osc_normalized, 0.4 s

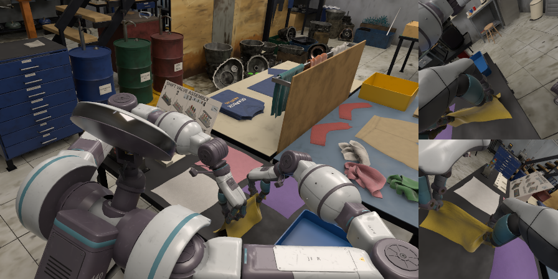R 633 -202 102, 1 0 -100, 21 98 0, 0, tips 22 47 153, 31 64 155, 6 60 153. L 466 -166 113, 0 0 -100, 21 98 -1, 0, tips 19 -48 154, 30 -61 154, 3 -60 154. Base. Camera -274 -463 941, 74 40 -53, 50 -86 5

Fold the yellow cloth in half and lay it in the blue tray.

[0.003, -0.007, 0.183, 0.000, 0.000, 0.000, 1.00, 0.000, 0.000, 0.000, 0.000, 0.000, 0.000, 0.000, 0.000, 0.000, -0.003, -0.012, 0.240, 0.000, 0.000, 0.000, 1.00, 0.000, 0.000, 0.000, 0.000, 0.000, 0.000, 0.000, 0.000, 0.000, 0.000, 0.000, 0.000]
